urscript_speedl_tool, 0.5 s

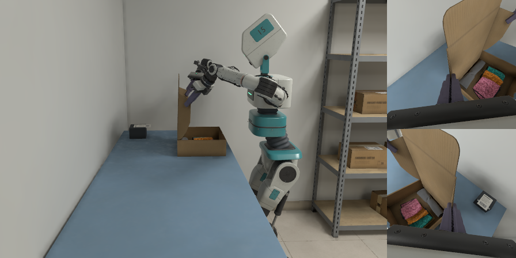R -46 305 2196, -52 73 -45, -67 -2 74, 2. L -31 305 1811, -56 73 40, 61 2 80, 3. Base. Camera 611, 0 24 97, 100 0 0

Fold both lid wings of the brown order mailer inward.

speedl(in_tool([-0.001, -0.024, -0.001, -0.27, 0.01, 0.29]), a=5) # right
rq_move(247) # right
speedl(in_tool([-0.001, 0.023, 0.000, 0.25, 0.01, -0.29]), a=5) # left
rq_move(247) # left
set_base([0.000, 0.000, 0.000])
